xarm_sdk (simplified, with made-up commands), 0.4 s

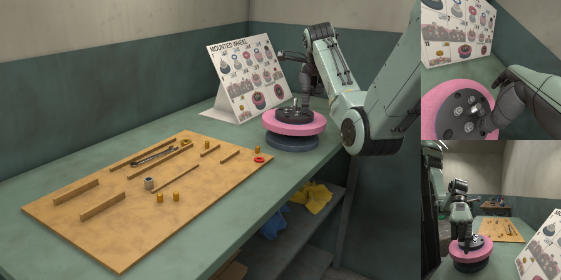R 640 -334 119, 3 -3 -100, 62 -78 4, 60, tips 19 2 149, 20 110 150, 8 53 90, -13 49 79. Base. Camera -116 556 493, 75 -52 -41, -57 -82 0
arm.set_servo_cartesian([639.7, -334.1, 118.9, 177.6, 0.0, 38.5])
arm.set_gripper_position(442)
arm.move_thumb(19.4, 2.2, 148.6)
arm.move_index(19.6, 109.7, 149.9)
arm.move_middle(8.1, 52.5, 89.9)
arm.move_ring(-13.2, 48.7, 79.5)
base.move(0.0, 0.0, 0.0)

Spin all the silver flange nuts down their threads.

arm.set_servo_cartesian([644.8, -326.1, 119.0, 177.6, 0.0, 38.5])
arm.move_thumb(19.7, 1.7, 149.0)
arm.move_middle(8.1, 52.6, 90.0)
arm.move_ring(-13.2, 48.3, 79.2)
base.move(0.1, 0.0, 0.0)
